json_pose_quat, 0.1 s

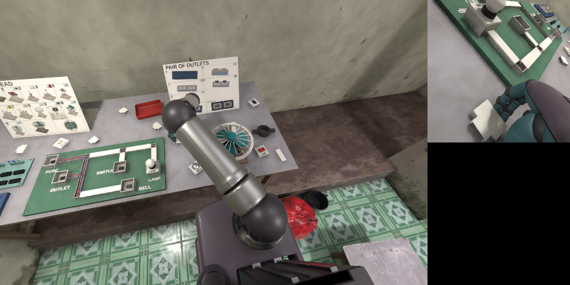R 585 224 834, 0 0 -100, -31 95 0, 31, tips 15 24 124, 24 73 125, 6 66 125, -10 40 64, -21 39 58. Base. Camera 12 141 1608, 54 -11 -84, -20 -98 0
{"arm": {"position": [0.585, 0.224, 0.834], "rotation": [0.001, -0.155, 0.988, -0.002], "gripper": 0.031, "thumb": [0.015, 0.024, 0.124], "index": [0.024, 0.073, 0.125], "middle": [0.006, 0.066, 0.125], "ring": [-0.010, 0.040, 0.064], "little": [-0.021, 0.039, 0.058]}, "base": [0.000, 0.000, 0.000]}

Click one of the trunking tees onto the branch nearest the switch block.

{"arm": {"position": [0.585, 0.224, 0.833], "rotation": [0.000, -0.155, 0.988, -0.001], "gripper": 0.015, "thumb": [0.016, 0.041, 0.120], "index": [0.023, 0.067, 0.124], "middle": [0.006, 0.057, 0.122], "ring": [-0.010, 0.040, 0.061], "little": [-0.020, 0.039, 0.056]}}
